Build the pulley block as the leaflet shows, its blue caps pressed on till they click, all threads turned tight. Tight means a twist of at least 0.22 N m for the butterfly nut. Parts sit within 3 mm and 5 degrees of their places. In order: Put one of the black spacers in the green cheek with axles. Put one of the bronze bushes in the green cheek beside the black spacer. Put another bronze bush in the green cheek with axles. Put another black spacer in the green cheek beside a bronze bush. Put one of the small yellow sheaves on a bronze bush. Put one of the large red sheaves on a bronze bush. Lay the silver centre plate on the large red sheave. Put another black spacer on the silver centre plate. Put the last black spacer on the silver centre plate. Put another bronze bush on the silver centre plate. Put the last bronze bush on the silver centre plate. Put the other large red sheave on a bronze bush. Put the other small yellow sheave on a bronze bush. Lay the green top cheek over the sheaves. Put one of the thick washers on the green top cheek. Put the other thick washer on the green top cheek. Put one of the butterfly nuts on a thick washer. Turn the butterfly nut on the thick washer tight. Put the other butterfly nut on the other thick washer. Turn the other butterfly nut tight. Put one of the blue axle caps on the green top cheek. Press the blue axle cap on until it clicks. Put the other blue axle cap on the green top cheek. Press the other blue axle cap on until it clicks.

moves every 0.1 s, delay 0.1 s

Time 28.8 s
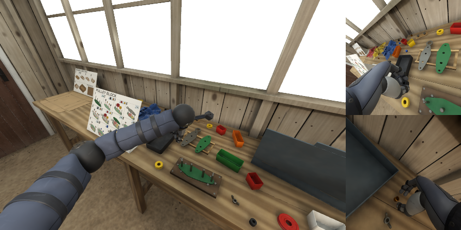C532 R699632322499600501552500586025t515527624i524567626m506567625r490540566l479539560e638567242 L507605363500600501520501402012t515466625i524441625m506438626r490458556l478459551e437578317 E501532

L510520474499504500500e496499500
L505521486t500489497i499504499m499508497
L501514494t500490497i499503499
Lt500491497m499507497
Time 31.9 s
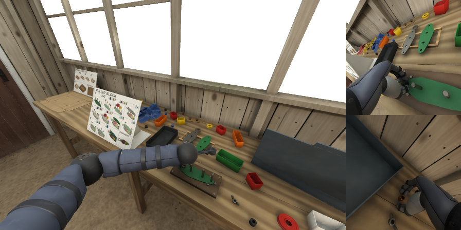C532 R698639323500600500552500586027t515526625i524568625m506567625r490540566l479539560e637571244 L511634353500600500516500401012t515467624i524441625m506439625r490458556l478459551e434588313 E501532

hold
Rt500507499i500496500m500495500 Lt500494499i500502500m500504499
Lt501500500i500500501m500501500
Ri500496500m500495500 Lt500502500i500498500m500499500
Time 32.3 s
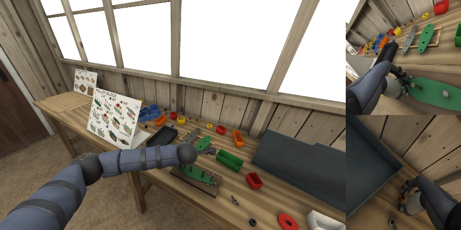C532 R698639323500600500552500586025t515527625i524567625m506566625r490540566l479539560e637571244 L511634353500600500516500401012t515467624i524441625m506439625r490458556l478459551e434588313 E501532

Rt500504500i500496500m500495500 Lt500503500i500497500m500497500
Rt500503500i500496500m500495500 Lt500503500i500496500m500496500
Rt500503500i500495500m500495500 Lt500505500i500494500m500495500r500501502l500501501
Ri500495500m500498500 Lm500497500r501503503l501503503
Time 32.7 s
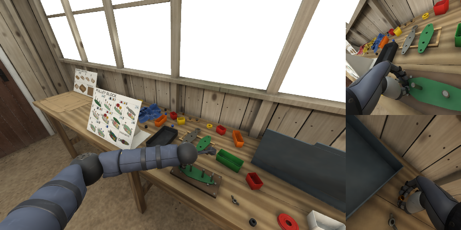C532 R698639323500600500552500586012t515533624i524562625m506560625r490540566l479539560e637571244 L511634353500600500516500401018t515470625i524439625m506436625r490458556l478459551e434588313 E501532

Rt500499500i500495500m500501500 Lt500502500i500496500r500502506l501502505
Rt500501500i500499500m500499500 Lm501500500r500501504
Rt500506498i499499499m500496498r500500499l500500499 Lr500500503
Rt501511497i499498499m500495498r500500497l501500497 Lr500500502l500499503
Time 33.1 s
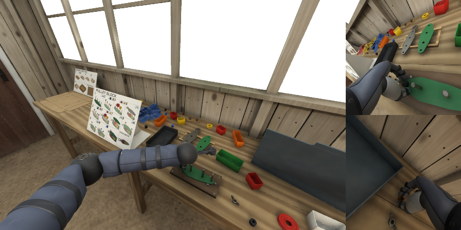C532 R698639323500600500552500586011t515532625i524558626m506559626r490540566l479539560e637571244 L511634353500600500516500401026t515474625i524433625m506433625r490460561l479461555e434588313 E501532

Rt501508498 Lr500500502l500500504
R500494500t501508498r500500497 L500494500r500500502l500500503
R500484500i499496498r500500497l501500498 L500483500r500500502
R500474500l501500498 L500474500r500500502
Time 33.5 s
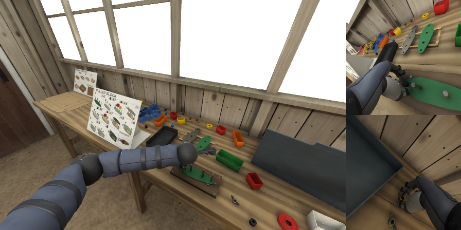C532 R698639323500600500552500586009t516535624i524558626m506558625r490540563l479539557e637570244 L511633353500600500516500401026t515474625i524433625m507433625r490460564l478461559e434588313 E501532

R499469500r500500497l500500498 L500469500
R499465500t500508497m500495498r500500497l500500498 L497466500500502500500
R499464500 L491465501500504500500
R499463500r500501497l500501498 L482467504500509500500e476482501
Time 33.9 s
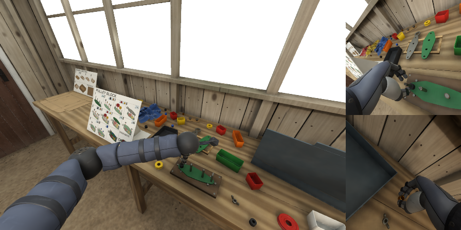C532 R698626323500600500552500585008t516535624i523558625m506558625r490540560l479539554e637566241 L510621353500600500514500401026t515474625i524433625m507433625r490460566l478461559e434582315 E501532

R499462500 L472473505500514500500e463483497
R498460500l500501498 L463479507500518500500e452487491
R498458500t500509498r500501499 L458483508500519500500e450491486
R497457501l500501499 L454483509499518500500e450491482
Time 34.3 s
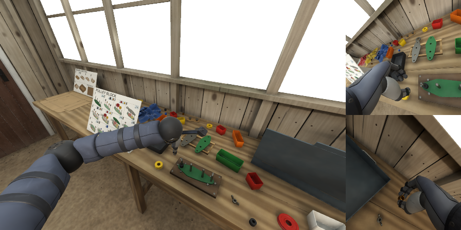C532 R698610323500600500552500586008t516534624i523558625m506558625r490540557l478540552e638562239 L499609355500600500496500400026t515474625i524433625m507433625r490460566l478461559e419575314 E501532

R496455501r500501499l500501499 L451483511499516500500e450491478
R492454503r499501499 L449486512500514499500
R485453505t500510497r499501499 L447493512500514500500
R482457506i500496499r500502499 L452499511500513500500
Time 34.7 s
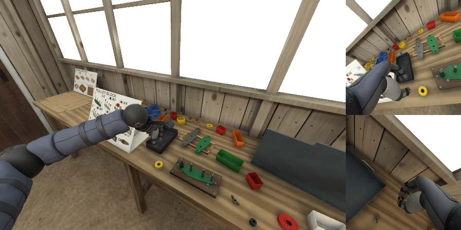C532 R696590323500600500552500585008t515535624i523558625m506558625r490542556l478541551e638561242 L479602360500600500472500404026t515474625i524433625m507433625r490460566l478461559e399572305 E501532

R485466505t500511497m500494498e500497509 L462504509500511500500
R490479504 L476505505500508500500
L490502502
hold
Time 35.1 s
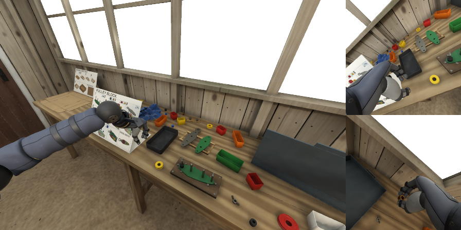C532 R690576325500600500552500585008t515535624i524558625m507558626r490543556l478542551e638561246 L463603363500600500456500410026t515474625i524433625m507433625r490460566l478461559e388573296 E501532

R501501500 L501500500
hold
R494500504
R485500511500499500500
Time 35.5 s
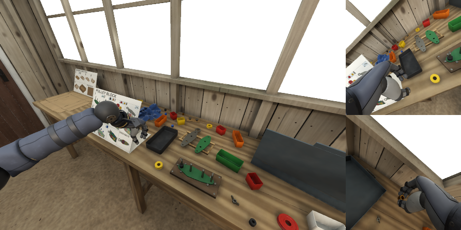C532 R690576326500600500552500585008t515535624i524558625m507558626r490543556l478542551e637561246 L462603363500600500456500410026t515474625i524433625m507433625r490460566l478461559e387573295 E501532

R474501519500498500500
R464501526500497500500
R458501530500497500500
R456501532500497500500
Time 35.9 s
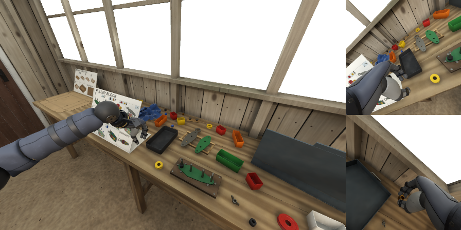C532 R680576333500600500550500587008t515535624i524558625m507558626r490543556l478542551e637562248 L462603363500600500456500410026t515474625i524433625m507433625r490460566l478461559e387573296 E501532

R455501532500497501500t500510497m499493497e496505517
R454501530500496501500
R454501528501495500500
R453502526500495500500
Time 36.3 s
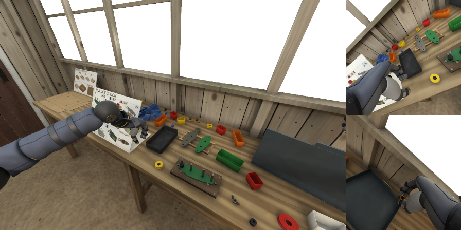C532 R661576347500600500545500589008t515535624i524558625m506558626r490543556l478542551e635564255 L462603363500600500456500410026t515474625i524433625m507433625r490460566l478461559e387572295 E501532

R451503523500494500500
R450503521500493500500
R449504518500493500500 L500500500
R449504517500493501500
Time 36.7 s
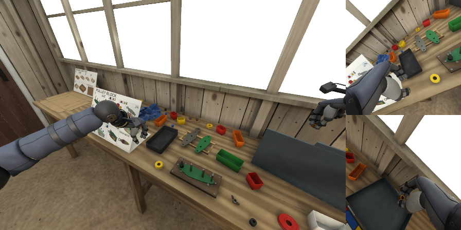C532 R640577357500600500537500593008t515535624i524558625m506558626r490543556l478542551e632566263 L462602363500600500456500410026t515474625i524433625m507433625r490460566l478461559e387572296 E501532

R448505515500492501500
R447505513500492500500e491503518
R447506511500492500500e491504516
R447505509500491500500e490503517
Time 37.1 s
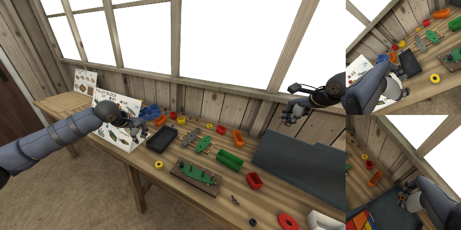C532 R617579364500600500527500596008t515535624i524558625m506558626r490543556l478542551e628569271 L462602363500600500456500410026t515474625i524433625m507433625r490460566l478461559e387572296 E501532

R447506507500491500500e488505519
R447506506500491501500
R447508504500491501500
R447509501500492500500
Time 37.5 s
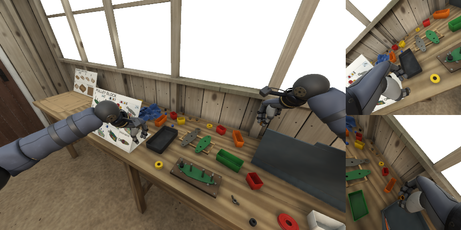C532 R594582367500600500514500599008t515535624i524558625m506558626r490543556l478542551e623571279 L462603363500600500456500410026t515474625i524433625m507433625r490460566l478461559e387572296 E501532

R447511498500492500500
R447512496500493500500
R448513493500493501500
R449514490500494501500e486507513
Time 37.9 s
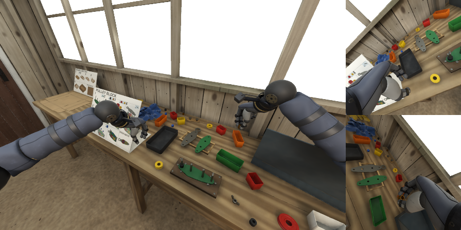C532 R571587367500600500502500600008t515535624i524558625m506558626r490543556l478542551e617575287 L462603363500600500456500410026t515474625i524433625m507433625r490460566l478461559e387572296 E501532

R450516486500494500500
R451517483500495500500
R453519481500496500500
R454520479500496500500
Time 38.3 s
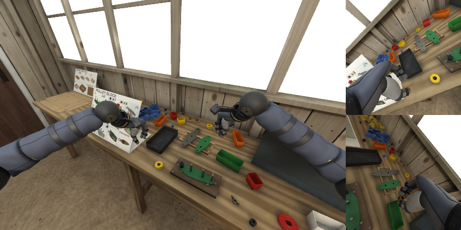C532 R549594361500600500494500600008t515535624i524558625m506558626r490543556l478542551e610579293 L462603363500600500456500410026t515474625i524433625m507433625r490460566l478461559e387573296 E501532

R456520478500496500500
R459520479500496500500
R463522482500497501500
R470525485499498501500
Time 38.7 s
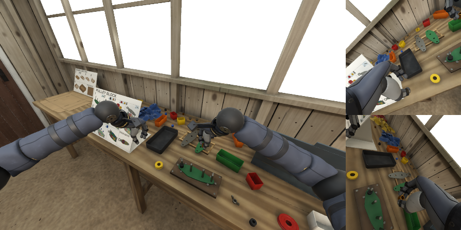C532 R530602352500600501488499599008t515535624i524558625m506558626r490543556l478542551e602585297 L462603363500600500456500410026t515474625i524433625m507433625r490460566l478461559e387573296 E501532

R479526489500498500500e490512502
R488526494e496510498
R495519497
R499509499m500493496
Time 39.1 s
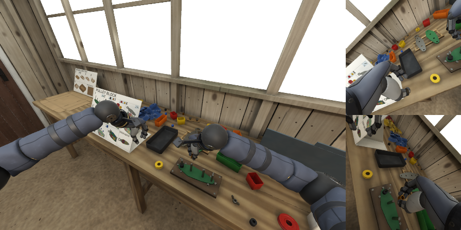C532 R521613347500600500485500599008t515535624i524558625m506558626r490543556l478542551e598590298 L462603363500600500456500410026t515474625i524433625m507433625r490460566l478461559e387572295 E501532

hold
hold
hold
hold
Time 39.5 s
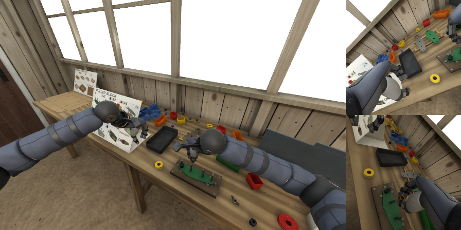C532 R520616347500600500485500599008t516535624i524558625m506558625r490543556l478542551e598592297 L462603363500600500456500410026t515474625i524433625m507433625r490460566l478461559e387573296 E501532

hold
hold
R500499500
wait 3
R500507498
R500514498
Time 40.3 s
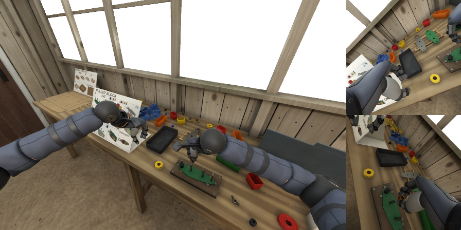C532 R520616347500600501485499599008t516535624i524558625m506558625r490543556l478542551e598592297 L462603363500600500456500410026t515474625i524433625m507433625r490460566l478461559e387573296 E501532

R501516498
R501513499
R500512500
R500513500
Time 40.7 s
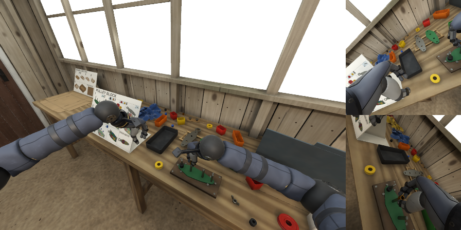C532 R520622346500600500485500599008t516535624i524558625m506558625r490543556l478542551e598595295 L462603363500600500456500410026t515474625i524433625m507433625r490460566l478461559e387573296 E501532

R501517500
R501522500
R501523500
R500519500
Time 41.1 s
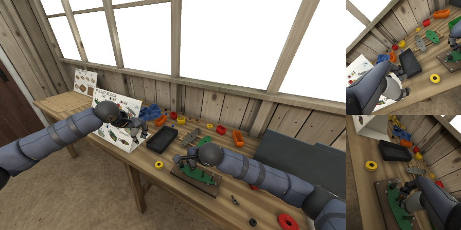C532 R520630347500600500485500599008t516535624i524558625m506558625r490543556l478542551e599598293 L462603363500600500456500410026t515474625i524433625m507433625r490460566l478461559e387573296 E501532

R500512500
hold
hold
hold
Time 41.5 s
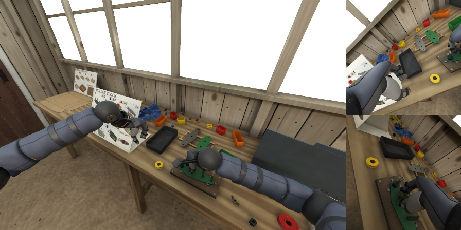C532 R520634347500600500485500599008t516535624i524558625m506558625r490543556l478542551e599600292 L462603363500600500456500410026t515474625i524433625m507433625r490460566l478461559e387573296 E501532

hold
Rt500505499i499498500m500497499
Rt500501500i500499500m500499500
Rt500499500i500502500m500502500
Rt500498500i500503500m500503500
Rt500496500i500504500m500504500
Rt500495500i500505500m500505500r500499502l500499501
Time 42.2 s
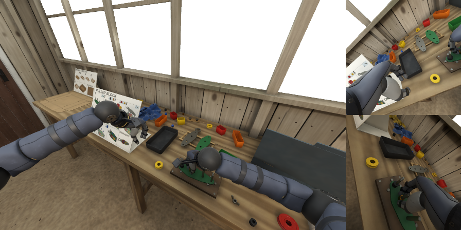C532 R520634347500600500485500599012t515533625i524560625m506560625r490543556l478542551e599600292 L462603363500600500456500410026t515474625i524433625m507433625r490460566l478461559e387573296 E501532

Rt500497500i500503500r500496504l501497503
Rr500499505l501498505
Rr500499503
Rr500500506l500500502
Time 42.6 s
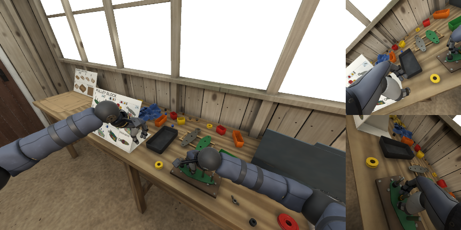C532 R520634347500600500485500599020t515529625i524564625m506564625r490540559l479539554e599600292 L462603363500600500456500410026t515474625i524433625m507433625r490460566l478461559e387573296 E501532

R500499500l500501503
Rr500499505
R500494500l500500503
R500485500
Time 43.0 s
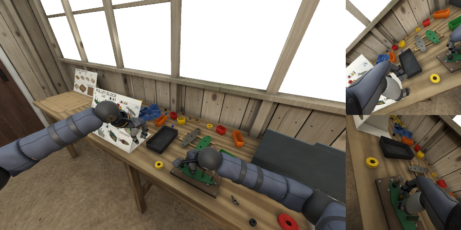C532 R520634347500600500485500599020t515529625i524564625m506565625r490540565l478540557e599600292 L462603363500600500456500410026t515474625i524433625m507433625r490460566l478461559e387573296 E501532

R500475500e500488508
R499469500e500484510
R500467500
R500466499
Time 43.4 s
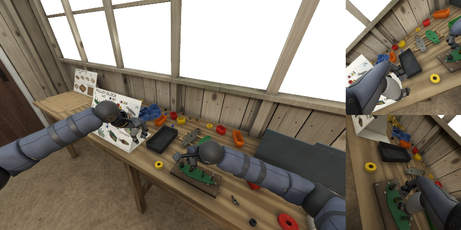C532 R520625347500600501485499599020t515529625i524564625m506565625r490540566l478539559e599596295 L462603363500600500456500410026t515474625i524433625m507433625r490460566l478461559e387572296 E501532

R500464499
R499461500
R501466498
R503477494
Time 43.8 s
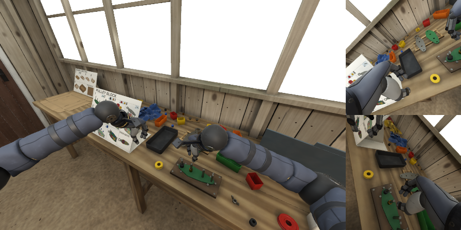C532 R520609346500600501485499599020t515529625i524564625m506565625r490540566l478539559e597589299 L462603363500600500456500410026t515474625i524433625m507433625r490460566l478461559e387573296 E501532

R504488494
R503495497
hold
R500500500
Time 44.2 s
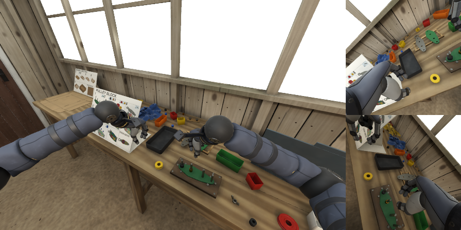C532 R521603345500600501485499599020t515529625i524564625m506565625r490540566l478539559e597586300 L462603363500600500456500410026t515474625i524433625m507433625r490460566l478461559e387573296 E501532

hold
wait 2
R500497500e500495501 L500497500
R500493500e500490501 L500492500e500491500
R500487499e500486500 L500487500e500486500
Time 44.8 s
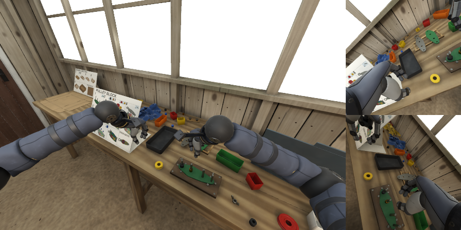C532 R521602345500600500485500599020t515529625i524564625m506565625r490540566l478539559e597586300 L462603363500600500456500410026t515474625i524433625m507433625r490460566l478461559e387572296 E501532

R500482499e500482500 L500482500e500482500
R500478499e499479501 L500478499e500479500
R500474500e499477502 L500474499e500477501
R500476500e499478502 L500476500e501479501
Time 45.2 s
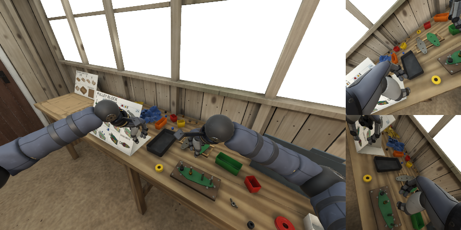C532 R522601344500600500485500599020t515529625i524564625m506565625r490540566l478539559e597584301 L462601363500600500456500410026t515474625i524433625m507433625r490460566l478461559e387570296 E501532

R500481500e499481501 L500481500e501482500
R500484500e499483500 L500484500e500483500
R500483500e499483500 L500483500e500483500
R500482500e499482500 L500482500e500483500
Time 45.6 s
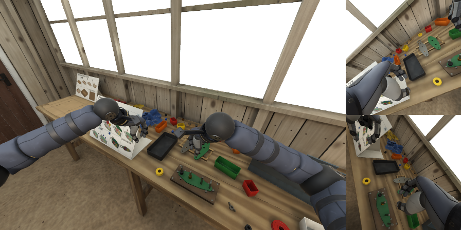C532 R522600344500600500485500599020t515529625i524564625m506565625r490540566l478539559e597584301 L462601363500600500456500410026t515474625i524433625m507433625r490460566l478461559e387571296 E501532

R500482500e500482500 L500482500e500482500
R500484500e500483500 L500484500e500483500
R500483500e500483500 L500483500e500483500
R500482500e499482500 L500482500e500482500
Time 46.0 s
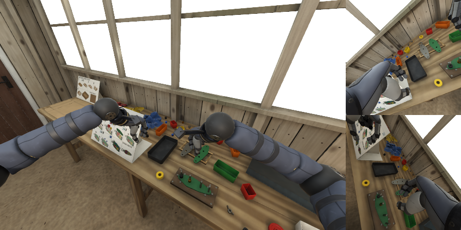C532 R521600345500600500485500599020t515529625i524564625m506565625r490540566l478539559e597584301 L462600364500600500456500410026t515474625i524433625m507433625r490460566l478461559e387571296 E501532

R500481499e500481500 L501481499e500481500
R500482499e500482500 L501482499e500482500
R500482500e500482500 L500482500e500483500
R500482500e499482500 L500482500e500482500
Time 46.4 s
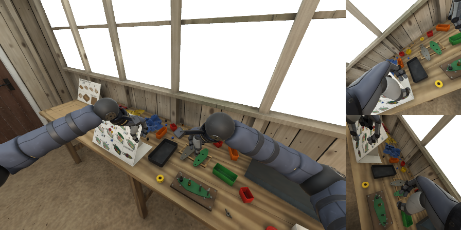C532 R521600344500600500485500599020t515529625i524564625m506565625r490540566l478539559e597584301 L462600363500600500456500410026t515474625i524433625m507433625r490460566l478461559e387571296 E501532

R500483500e500482500 L500483500e500482500
R500483500e500483500 L500483500e500483500
R501483500e500483500 L500483500e500483500
R500483500e499483500 L500483500e500483500
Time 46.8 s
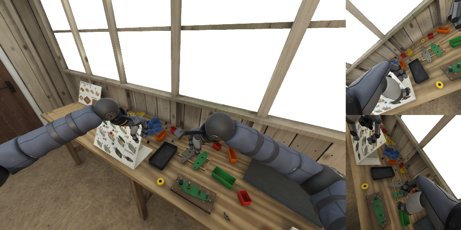C532 R521600344500600500485500599020t515529625i524564625m506565625r490540566l478539559e597584301 L462601363500600500456500410026t515474625i524433625m507433625r490460566l478461559e387571296 E501532

R500482500e499482500 L500482500e500482500
R500482499e499481500 L500482499e500482500
R500482499e500482500 L500482499e500482500
R500482500e500482500 L500482500e500483500
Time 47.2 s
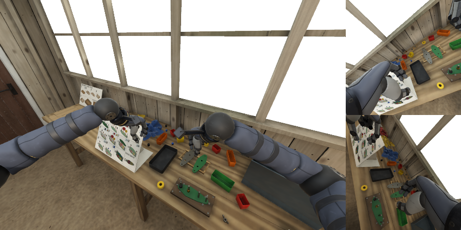C532 R522601344500600500485500599020t515529625i524564625m506565625r490540566l478539559e597585301 L462601363500600500456500410026t515474625i524433625m507433625r490460566l478461559e387571296 E501532

R500484500e500483499 L500484500e500483500
R500489500e501486498 L500489500e500485499
L500495500e498491498
Le499498499
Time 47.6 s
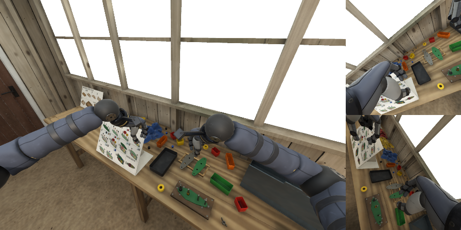C532 R521602345500600500485500599020t515529625i524564625m506565625r490540566l478539559e598585300 L462602363500600500456500410026t515474625i524433625m507433625r490460566l478461559e387572296 E501532

hold
hold
hold
hold
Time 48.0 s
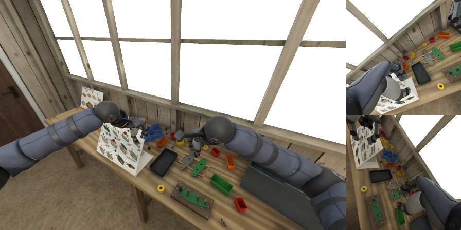C532 R522603344500600500485500599020t515529625i524564625m506565625r490540566l478539559e598586300 L462603363500600500456500410026t515474625i524433625m507433625r490460566l478461559e387572295 E501532

B500500504
B500500516
R500499500 B500500531
R498499500 L497500500 B500500546
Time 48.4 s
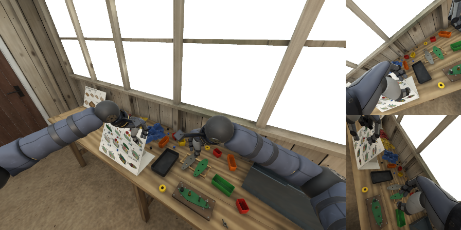C532 R521603345500600500485499599020t515529625i524564625m506565625r490540566l478539559e598586299 L462603363500600500456500410026t515474625i524433625m507433625r490460566l478461559e387572297 E501532

R496499500 L496500499 B500500557
L496500499 B500500565
R498499499 B500500570
B500500573
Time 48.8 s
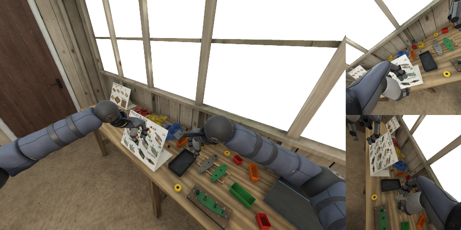C532 R521603345500600500485500599020t515529625i524564625m506565625r490540566l478539559e598586300 L461603363500600500456500410026t515474625i524433625m507433625r490460566l478461559e387572295 E501532

B500500573
B500500569
B500500562
B500500553
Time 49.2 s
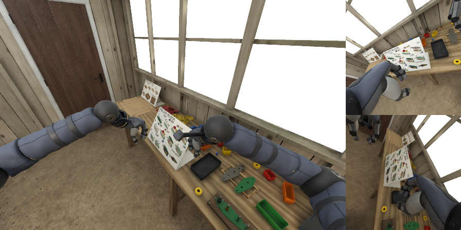C532 R521603344500600500485500599020t515529625i524564625m506565625r490540566l478539559e599586298 L461603363500600500456500410026t515474625i524433625m507433625r490460566l478461559e389572298 E501532

B500500541
B500500527
R503500500 L503499500 B500500512
R504500500 L504499500 B504500503
